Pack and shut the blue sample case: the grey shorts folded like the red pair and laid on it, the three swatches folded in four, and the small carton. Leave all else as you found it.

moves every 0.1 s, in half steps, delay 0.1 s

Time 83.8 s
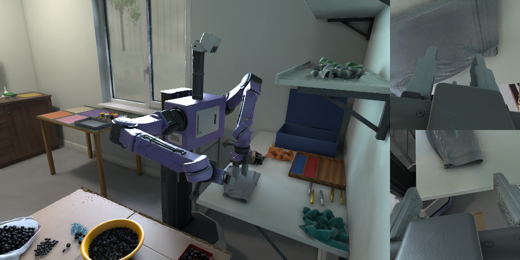C519 R527617443541557571586500450094e436575452 L556642487504600504419506441045e575544553

Le571552501
Le569560502
L500500500e563566501
L491504490500490500500e537562492
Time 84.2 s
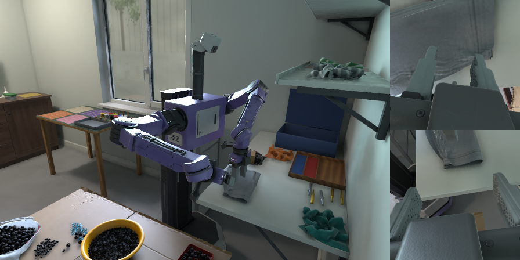C519 R527617443541557571586500450094e436575452 L555643486504600505421506439045e585553553

L481512476499476498500e500544479
L473516468501464498500e469526469
L468520465501460498497e453516465
L470518465501458498500e452516468
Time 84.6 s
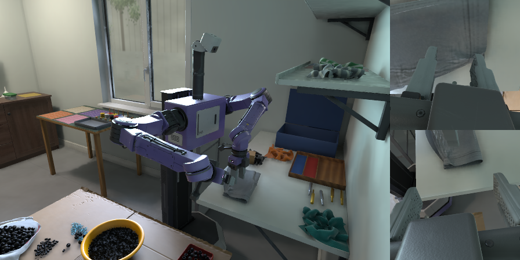C519 R527617443541557571586500450094e436575452 L553645483504600505429507430045e587562550

L470518465499460498500
L480514474499470498500
L488508487
hold
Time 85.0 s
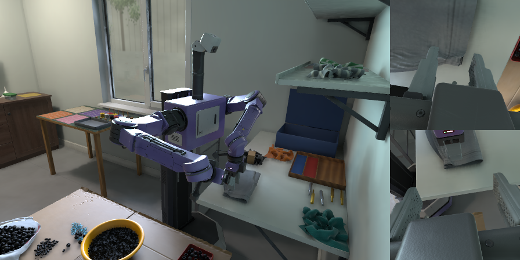C519 R527617443541557571586500450094e436575452 L547648477504600507448509415042e579565544

hold
hold
hold
hold
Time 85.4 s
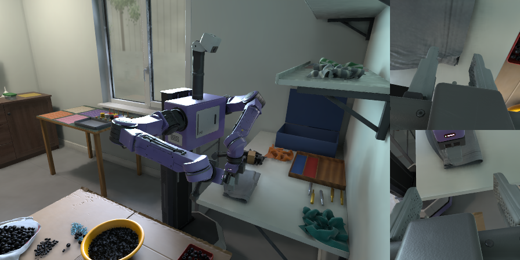C519 R527617443541557571586500450094e436575452 L547648476504600507450508414042e578565544

L502518501
L502538501
L504554501
L504554501e501534489
L502550501e506538492
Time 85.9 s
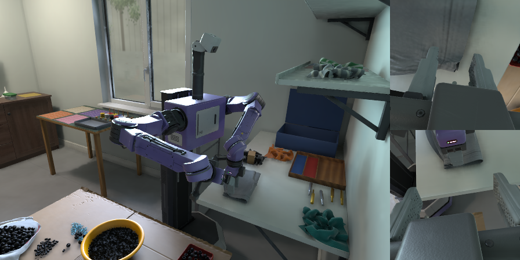C519 R527617443541557571586500450094e436575452 L547653476504600507450508414042e578567543

L501542502e511542493
L500530500e510532497
L500518500
L500512500
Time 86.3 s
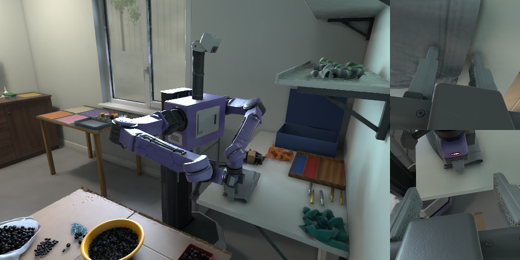C519 R527617443541557571586500450094e436575452 L548661477504600507449509414042e580574542

L501508502500500500490
L503508503
L504508507500500500480
L507508511
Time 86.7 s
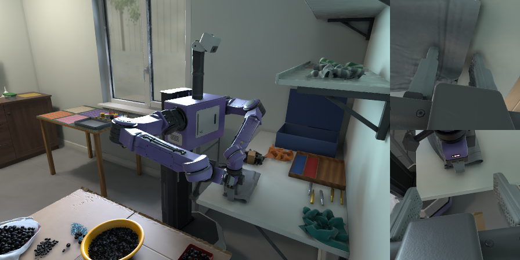C519 R526617443541557571586500450094e436575452 L548662477505600507450509414042e580575542

L508508512500500500469
L508508512
L508510512500500500493
L510510514500500500493
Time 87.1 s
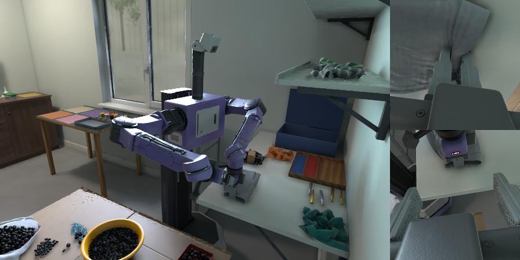C519 R526617443541557571586500450094e436575452 L548662478505600507450508414014e581574543

L508510514500500500494
L507510511502500499494
L504510507502500499494
hold
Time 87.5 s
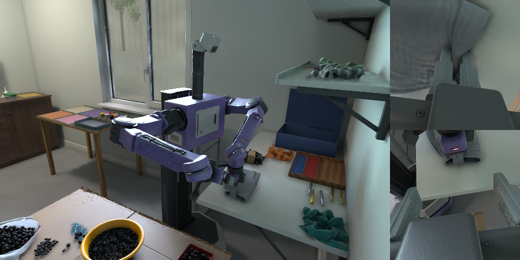C519 R526617443541557571586500450094e436575452 L549662480505600506450508414012e583572544

hold
hold
L507488509
L511464516e519476516
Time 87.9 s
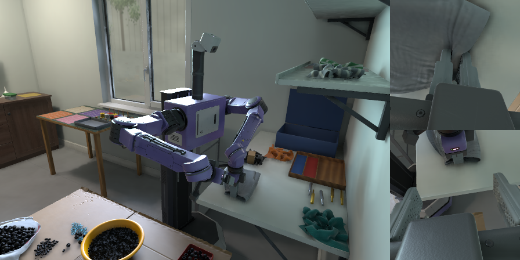C519 R526617443541557571586500450094e436575452 L550662480505600507450508414012e583572544

L514444519
L512434522
L510432522
L510436520
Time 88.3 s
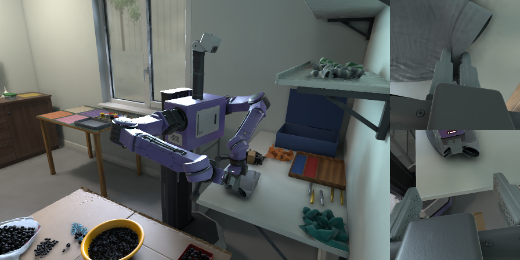C519 R527617443541557571586500450094e436575452 L552653483505600507450508414012e586567547

L508456512e513476517
L504478505
hold
hold
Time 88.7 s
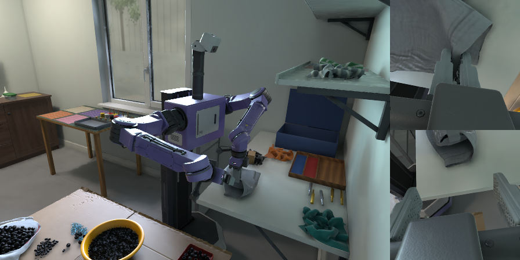C519 R527617443541557571586500450094e436575452 L553645485505600507450509414012e588561550

hold
L495520495
L490538488
L487552483
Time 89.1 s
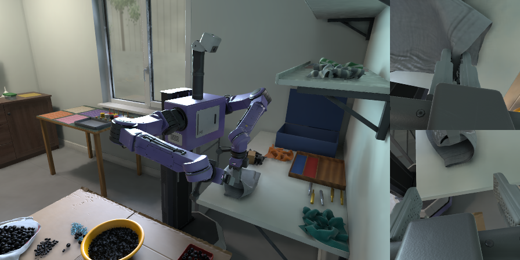C519 R527617443541557571586500450094e436575452 L552647485505600507450509414012e588562550

L486554479
L486554481e483542478
L487552483498500501510
L490536486
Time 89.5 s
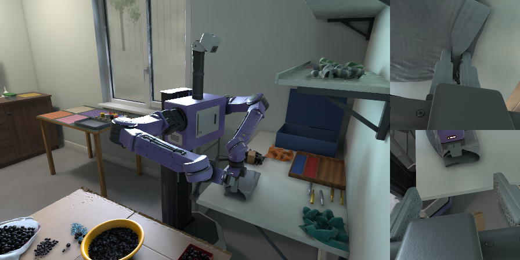C519 R526617443541557571586500450094e436575452 L550656481505600508450509414012e584568545

L492518488498500501507
L495504491
L496502493500500500514
L496502493
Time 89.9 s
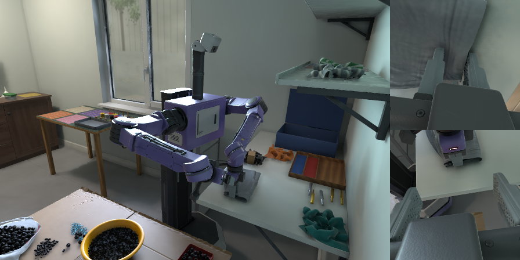C519 R527617443541557571586500450094e436575452 L549660479505600507450508414041e582572543

L495498491
L495482491
L495462489
L494448487
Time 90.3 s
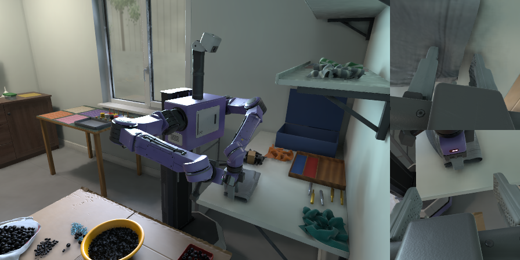C519 R527617443541557571586500450094e436575452 L548659477505600507450509414042e581572543

L494446487e495482504
L496464493
L499482496
L502496499
